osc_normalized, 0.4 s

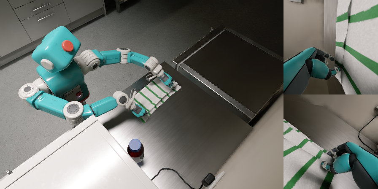R 381 214 920, -3 43 -90, 99 11 2, 10, tips 10 17 82, 10 45 83, 4 29 49, -7 27 43, -15 26 39. L 362 425 922, 28 47 -84, -95 24 -18, 10, tips 10 -17 82, 10 -44 82, 4 -28 48, -7 -26 43, -15 -26 39. Camera 735 -118 1798, -42 37 -83, 67 74 -1

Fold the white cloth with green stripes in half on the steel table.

[0.000, -0.021, 0.128, 0.003, -0.133, -0.027, 0.51, -0.002, -0.030, 0.000, -0.001, 0.032, 0.000, 0.000, 0.000, 0.000, 0.001, -0.003, 0.008, 0.000, 0.000, 0.000, -0.011, -0.018, 0.131, -0.028, -0.062, -0.027, 0.51, 0.000, 0.032, 0.004, 0.000, -0.030, -0.001, 0.000, 0.001, 0.006, 0.000, 0.000, 0.000, 0.000, 0.000, 0.000]
